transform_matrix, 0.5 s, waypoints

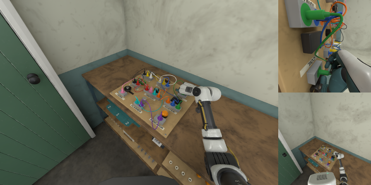R 656 -341 34, 68 -29 -67, 42 91 4, 12, tips 16 28 106, 18 66 107, 6 44 70, -10 41 61, -21 39 56. Base. Head -2 40. Camera 109 -7 551, 73 -2 -69, -3 -100 0
matrix: -0.596 0.419 0.685 0.656 0.306 0.907 -0.289 -0.341 -0.742 0.037 -0.669 0.034; gripper: 0.012; thumb: 0.016 0.028 0.106; index: 0.018 0.066 0.107; middle: 0.006 0.044 0.070; ring: -0.010 0.041 0.061; little: -0.021 0.039 0.056
base: 0.000 0.000 0.000
head: -0.030 0.692

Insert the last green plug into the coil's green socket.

matrix: -0.596 0.420 0.685 0.631 0.305 0.907 -0.290 -0.331 -0.743 0.036 -0.668 0.092; gripper: 0.026; thumb: 0.017 0.019 0.107; index: 0.016 0.076 0.107; middle: 0.006 0.043 0.074; ring: -0.010 0.041 0.064; little: -0.021 0.039 0.060
